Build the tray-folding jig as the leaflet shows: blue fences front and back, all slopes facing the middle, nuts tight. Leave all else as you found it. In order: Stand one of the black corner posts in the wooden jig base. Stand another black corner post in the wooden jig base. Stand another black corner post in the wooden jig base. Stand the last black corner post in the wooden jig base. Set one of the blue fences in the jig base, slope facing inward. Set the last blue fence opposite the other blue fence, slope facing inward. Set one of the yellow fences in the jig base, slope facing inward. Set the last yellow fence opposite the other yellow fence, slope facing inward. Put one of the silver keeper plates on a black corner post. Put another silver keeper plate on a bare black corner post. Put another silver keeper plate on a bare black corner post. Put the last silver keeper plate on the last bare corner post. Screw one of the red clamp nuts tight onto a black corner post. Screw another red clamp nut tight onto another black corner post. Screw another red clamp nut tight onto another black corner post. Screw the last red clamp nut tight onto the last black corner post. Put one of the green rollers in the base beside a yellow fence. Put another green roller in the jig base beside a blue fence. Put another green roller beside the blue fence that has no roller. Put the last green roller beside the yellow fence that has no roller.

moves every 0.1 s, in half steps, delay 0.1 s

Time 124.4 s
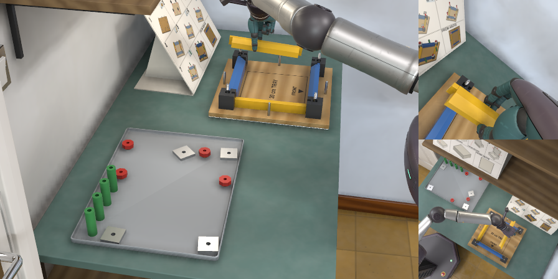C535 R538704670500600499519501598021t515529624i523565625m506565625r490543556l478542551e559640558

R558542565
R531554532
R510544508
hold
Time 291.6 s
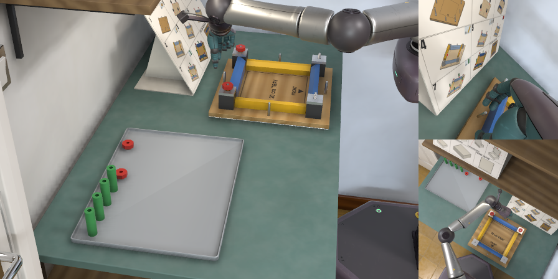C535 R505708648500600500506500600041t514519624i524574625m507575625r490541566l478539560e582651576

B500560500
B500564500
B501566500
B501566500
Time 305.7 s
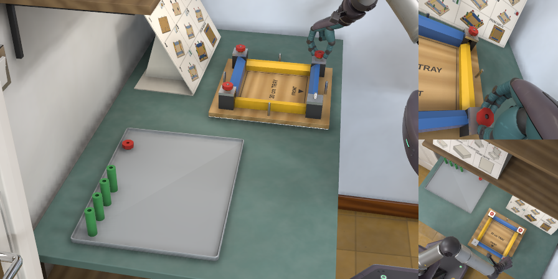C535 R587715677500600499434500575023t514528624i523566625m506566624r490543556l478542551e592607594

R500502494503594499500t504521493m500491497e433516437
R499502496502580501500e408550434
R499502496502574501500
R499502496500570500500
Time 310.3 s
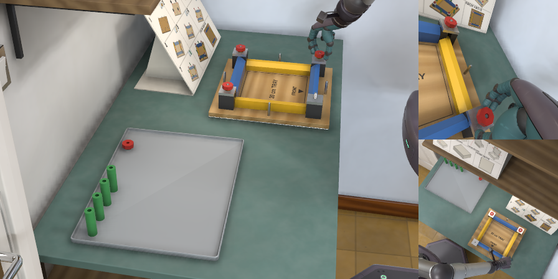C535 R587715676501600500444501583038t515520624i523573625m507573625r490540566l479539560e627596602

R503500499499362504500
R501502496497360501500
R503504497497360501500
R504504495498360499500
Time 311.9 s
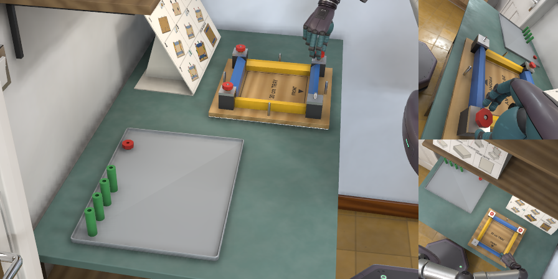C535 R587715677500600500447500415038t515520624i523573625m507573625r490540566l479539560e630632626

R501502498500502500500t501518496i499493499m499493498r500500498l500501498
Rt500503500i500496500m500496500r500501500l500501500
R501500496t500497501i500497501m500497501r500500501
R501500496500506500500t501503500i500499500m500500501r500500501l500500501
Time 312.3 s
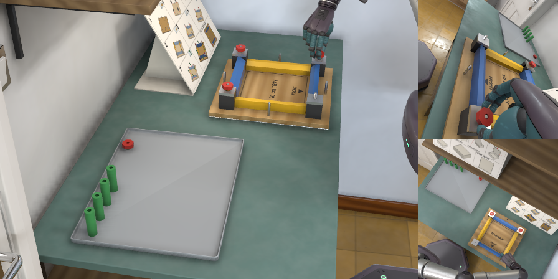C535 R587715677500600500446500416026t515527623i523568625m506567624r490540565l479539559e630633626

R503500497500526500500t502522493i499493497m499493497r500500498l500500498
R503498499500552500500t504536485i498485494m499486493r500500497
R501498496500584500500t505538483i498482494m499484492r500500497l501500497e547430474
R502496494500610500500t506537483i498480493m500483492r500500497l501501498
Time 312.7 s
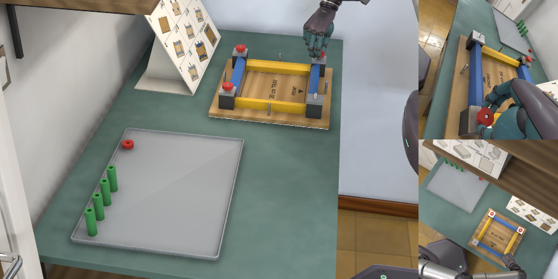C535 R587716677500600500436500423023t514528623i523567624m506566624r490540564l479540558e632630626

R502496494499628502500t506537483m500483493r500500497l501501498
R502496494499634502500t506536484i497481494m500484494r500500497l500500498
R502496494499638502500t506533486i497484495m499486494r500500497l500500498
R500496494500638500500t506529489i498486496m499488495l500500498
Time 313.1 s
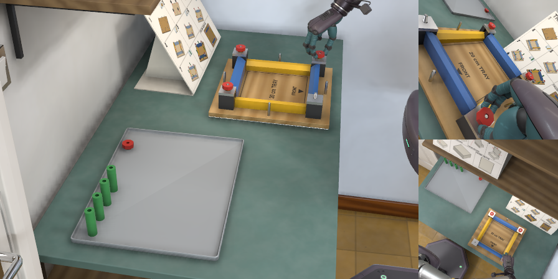C535 R587716677500600500402500480022t513529623i524566624m506565624r490540561l479540555e640615619

R500496494500638500500t505526490i499488496m500490496r500501497l500501498
R500498494502636501500t505524492i498489497m500491497l500501498
R500498494502626501500t505522493i498490497m500492497l500501498
R500498494500614500500t505520494r500501498l500501498
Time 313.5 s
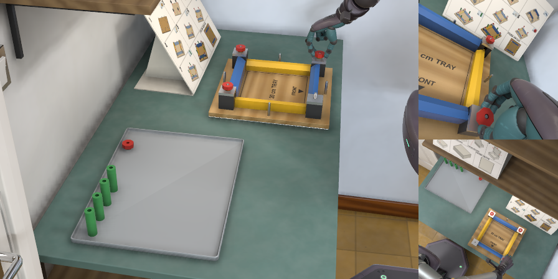C535 R587716677500600499412500548022t514528624i524566625m506565624r490541558l479541553e639601609

R500498494501596498500t505519494i499490497m500492497
R499500496501580498500t504518495r499501499
R499500496501568498500t504519494i499488497m500491497r499502499
R499500496500562500500t503522493i498487496m500489496
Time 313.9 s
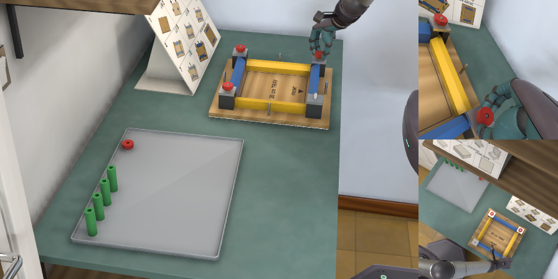C535 R588716677500600499463501593023t515529623i524567625m506566625r490542556l478542551e618596599

R499498496500560500500t503523492i498486496e303560408
R498498495503558499500t503524492
R497498497503558499500t503524491i498485495
R497498497501562498500m500489495
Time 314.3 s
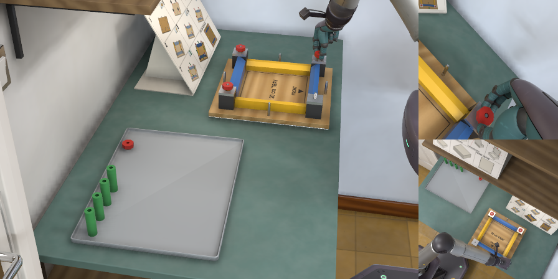C535 R588716677499600499493501600022t516529623i524567625m506566624r490543556l478542551e588603586

R498498499501574498500
R496496499501588498500m500489496
R496496499501604498500
R496496499501616498500e448670491
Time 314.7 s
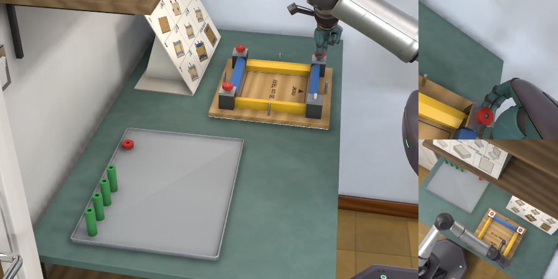C535 R587716677499600499537501593022t515529624i524567625m506565624r490543556l478542551e563627572

R498496499501626498500
R498496499501632498500i498487496
R500498500501636498500t504523492e533572600
R500498500499636497500
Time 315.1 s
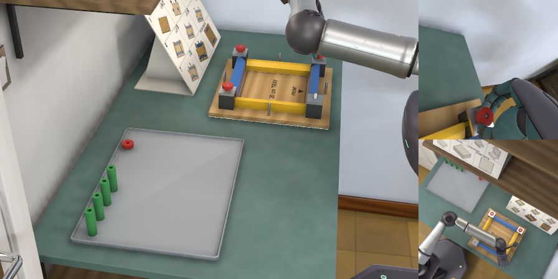C535 R587716677498600500588501547022t515529624i524567625m506566624r490543556l478542551e557651574

R500498500499636497500
R502496501498634499500t504522492m500490496
R503496499498602499500t504522493i498487497
R503496499498558499500
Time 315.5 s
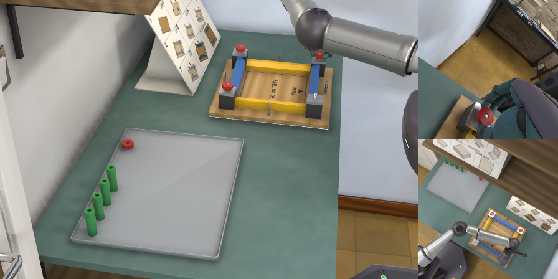C535 R586716677500600501596501471022t515529624i524567625m506566624r490543556l478542551e567657594

R503496497498524499500
hold
Rt503520493i498489496m499492497
hold
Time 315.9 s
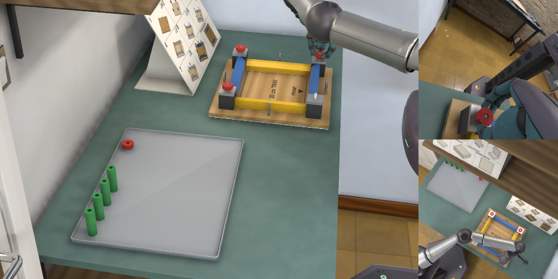C535 R587716677500600500585500447023t515528624i523566625m507565624r490543556l478542551e574656602

Rt502512496i499494498m500495498
R503494499t500502500i500499500m501499500
R501492496500488500500t500498500i500502500m501502500
R501492498500466500500t500497500i500504500m500504500e472504465
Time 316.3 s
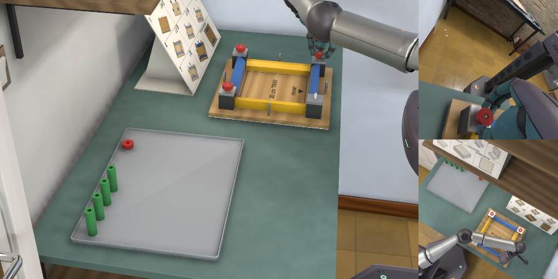C535 R587716677500600500585500447023t515528624i523567625m506565624r490543556l478542551e574656602

R501494498500436500500t500494500i500507500m500507500r500499501l500499501e449506434
R499498496500406500500t500493500i501505500m500507500r500499502l500500503
R501498496502384501500t500496500m500504500r500498506l500499504
R502496494502372501500r500499504l501498506e431482370
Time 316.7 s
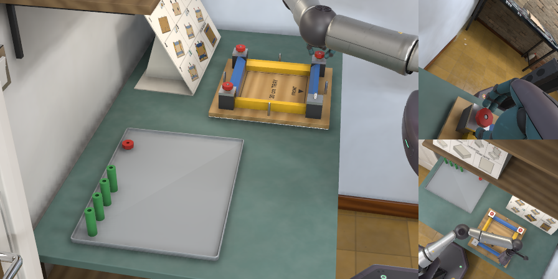C535 R587715677499600500597501475036t515521624i523573625m507572625r490542557l478542552e567657593

R504496495503366499500r500499506
R504496495503364497500m500500501r500499505l500499502
R504498495503368497500l500500502
R504498495503376497500r500500502e512380460
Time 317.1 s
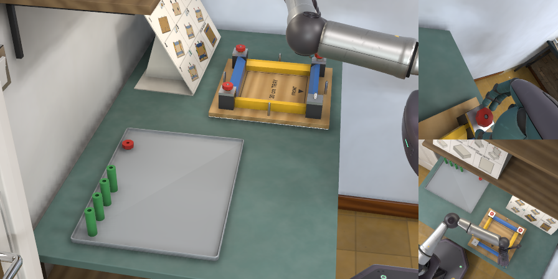C535 R587715677498600499587502549039t515520624i524574625m507574625r490541563l478540557e557651574

R503500497503388499500r500500501
R503500497503402499500
R503498499503414499500
R503498499503426499500l501499501
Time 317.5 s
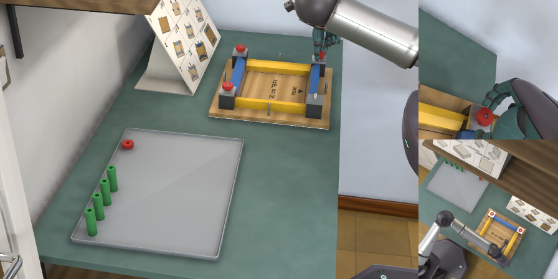C535 R587715676499600499537501593039t515520624i524574625m507574626r490540566l478540559e563628571

R501496498502434501500e644368580
R501496498502438501500
R501494498502440501500
R500494500502440501500
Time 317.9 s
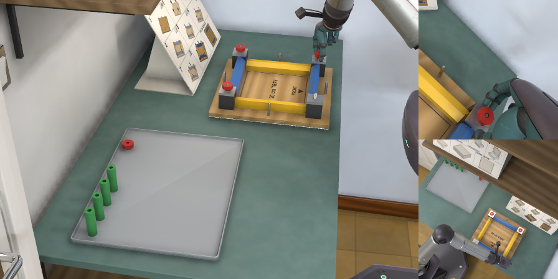C535 R587716676500600499497501600039t515520624i524574625m507574626r490540566l479539560e585605584

R500492500502438501500
R500492500502432501500
R499492502502422501500e633500555
R498494499501404503500e603516551
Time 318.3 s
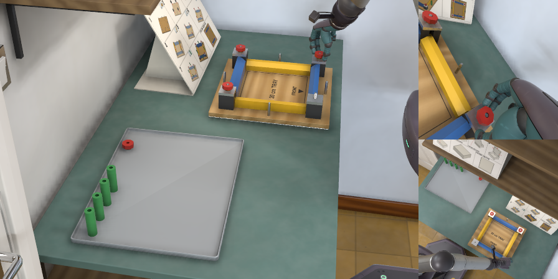C535 R588715676501600500463500593039t515520624i524574625m507574626r490540566l479539560e615596598

R498496499499386502500
R501500498499372502500
R503500499500366500500
R503502497498364499500
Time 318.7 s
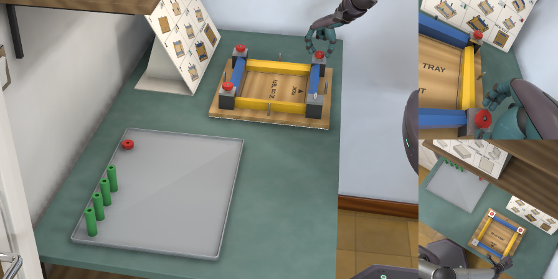C535 R587714677500600501416500554039t515520624i524574625m507574626r490540566l479539560e629599606

R504502495498364499500
R504504495498364499500
R504504495498366499500
R504504495498366499500
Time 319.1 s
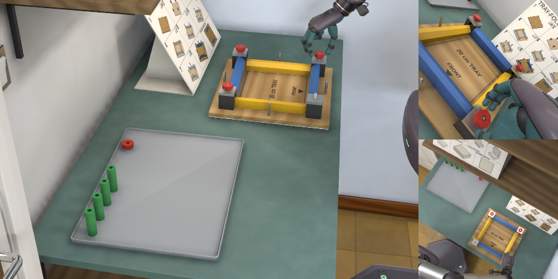C535 R587714677500600501402500478039t515520624i524574625m507574626r490540566l479539560e632612617

R501502496497372497500
R501502496497408497500
hold
R502500494
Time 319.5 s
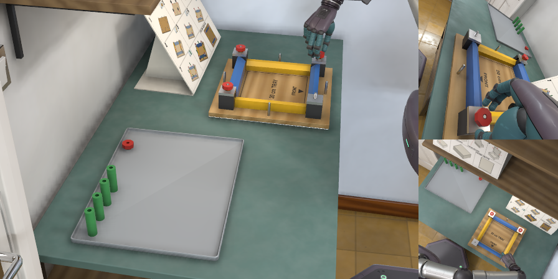C535 R587715678499600501436500423039t515520624i524574625m507574626r490540566l479539560e625629624

hold
hold
hold
R501502498t500510501i500490501m500494500
R501504498
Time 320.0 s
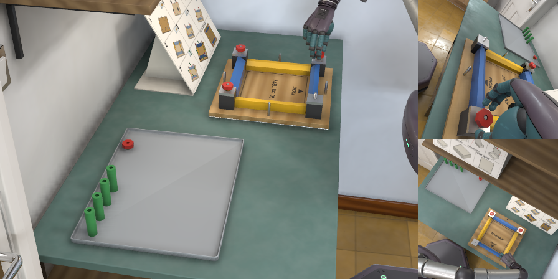C535 R587715677500600500447500415039t515520624i524574625m507574626r490540566l479539560e624631625

R501504498502502501500t500504500i500495500m500494500
Rt500502499i500498499
R501500496500504500500t501509497i499494498m500497498r500500499l500500499
R501498496500506500500t502518495i498490498m499494497r500500497l500500497
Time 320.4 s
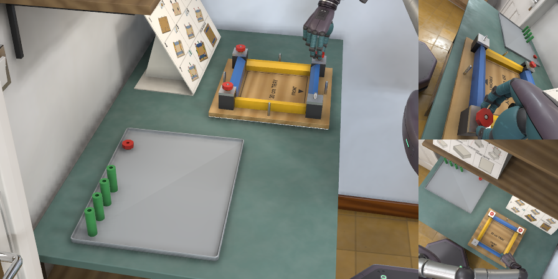C535 R587715677500600500446500416027t515525625i524567626m507567626r490540566l479539560e624631625

R501498496500526500500t503527491i498486496m499489495l501500497
R501498496500550500500t504531489i498484495m499487495r500500497
R501498496500582500500t504524492i498488496m500492497r500500497l501501497e534432476
R501496496499608502500t504520494i498489497m500494498
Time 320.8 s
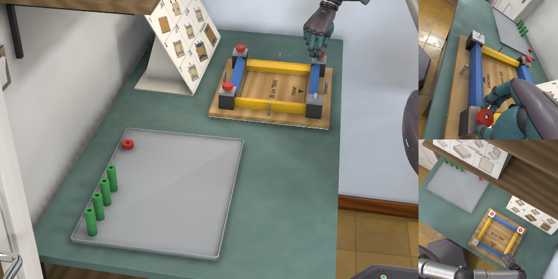C535 R587716677500600500436500423022t514528624i524565625m506565624r490540563l479539557e626628624

R501496496499624502500t504521494m500494498r500500497
R501498496500632500500t504522493r500501497l500500498
R501498496500634500500e512406436
R501498496500636500500t504520494r500501497l500501498
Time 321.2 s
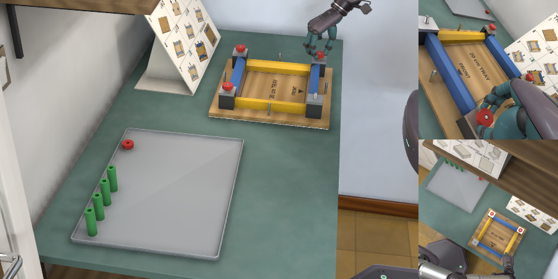C535 R587716677500600500402500479023t514527624i524565625m506565625r490540560l479540554e632613617

R501498496502636501500t504519495i498490497m500495498l500501498
R502498494502634501500t504518495i498491497r500501498
R502498494500628500500t504517495l500501499
R502498494500618500500m500496498r500501499
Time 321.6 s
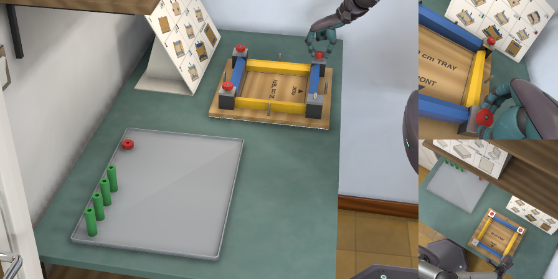C535 R587716677500600500416500554023t514527624i524565625m506566625r490541557l478541552e631600607

R500498494501600498500m500495498r499502499
R500500494501582498500t504520495i498488497m500493498
R499500496501568498500t504521493i498486496m500491497
R499500496501562498500t504522493i498485496m500490497
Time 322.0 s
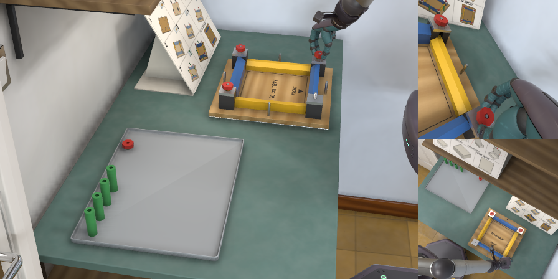C535 R587716677499600499458500591023t514529624i524567626m506567625r490543556l478542551e616596598

R499500497501558498500t504521493
R499498497501558498500t504520494
R499498497501560498500
R499498497501564498500t503518494i497486496m499492497
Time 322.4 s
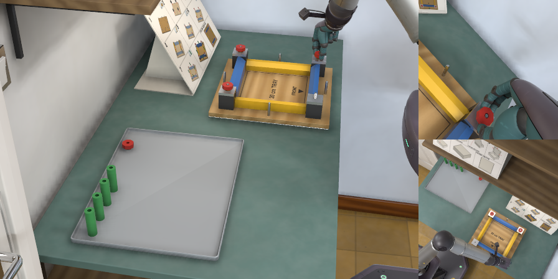C535 R587716676499600499497501600022t515529624i525567626m507567625r490543556l478542551e585604585

R499498497501574498500
R499498497501584498500t503517495i497487496m499494498
R499496497501598498500e418684455
R499498497499610497500
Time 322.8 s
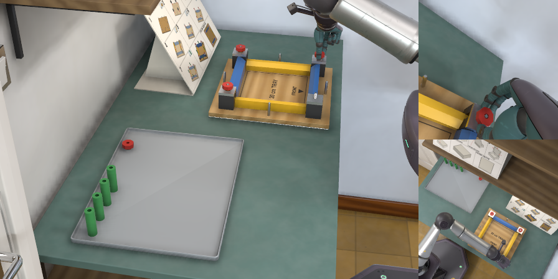C535 R587716677499600500538501593023t515528624i524567626m506566624r490543556l478542551e562628571

R499498497499620497500t502512497i499490497m500496499
R499498497501628498500t501513497i499489497
R501498498501634498500t502515496i499488497m500495498e531568593
R501498498501636498500t502517495m500494498
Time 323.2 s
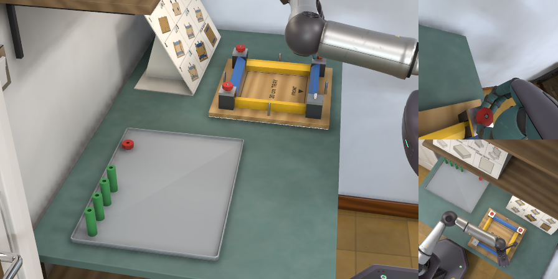C535 R587716677499600500587501550023t515528624i524567626m506567625r490543556l478542551e557652573

R501498498498636499500i498487497m500493498
R503498499497634501500
R503496499497608501500t503516495m500494498
R503496497497564501500
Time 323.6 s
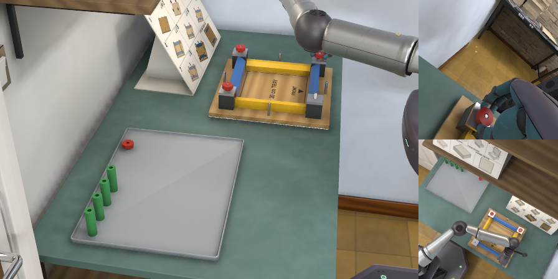C535 R587716677500600501596500473023t515528624i525566626m506566625r490543556l478542551e567657593

R501496496499528502500t503515496i498490497m500496499
Rt503512497i498492497m500497499
Rt503511497m500499499
Rt502512497m500498499
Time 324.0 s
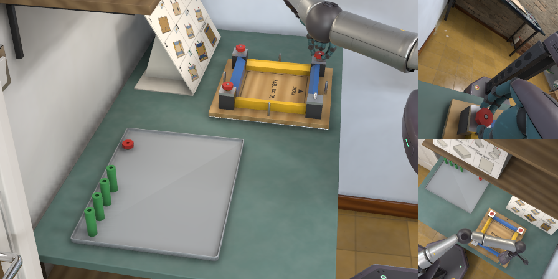C535 R587716677500600500585500447023t515527624i525566626m506566625r490543556l478542551e573657602

Rt501509498i499494498
R501494498t500503500i500498500m500499500
R501492498500492500500t500499500i500501500m500501500e494504492
R501492498500470500500t500497500i500503500m500503500e476508473
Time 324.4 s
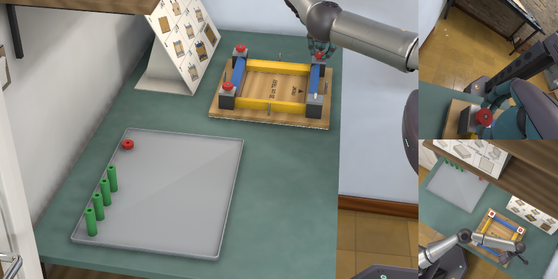C535 R587715677500600500585500447025t515526625i525567626m506566625r490543556l478542551e574657602

R501496496500444500500t500495500i500506500m500505500
R501498496500412500500t500494499i499507499m500507500r500499502l500499501
R501498496500388500500t500496500i499504500m500504501r500498506l501498505
R501496496503374499500m500502500r500498504l500499504e429488369
